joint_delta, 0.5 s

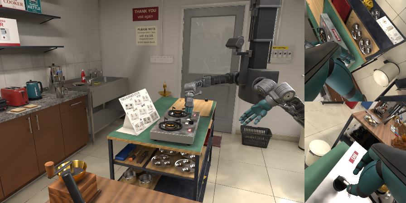R joints 85 -7 -86 54 95 -53 -21, 571 223 999, 3 4 -100, 23 97 4, 14, tips 16 26 124, 15 68 125, 6 43 71, -10 41 64. L joints 143 123 -105 103 -80 95 56, 346 642 1105, 71 29 -64, -3 92 38, 96, tips 15 12 123, 21 -106 124, 4 -106 125, -13 -107 122. Torso joints 338. Base. Camera 893 1646 1496, -3 -97 -26, -100 3 0

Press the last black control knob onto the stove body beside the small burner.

R513475531421525465440499t500500500i500500500m500500503r500500502 B500500500
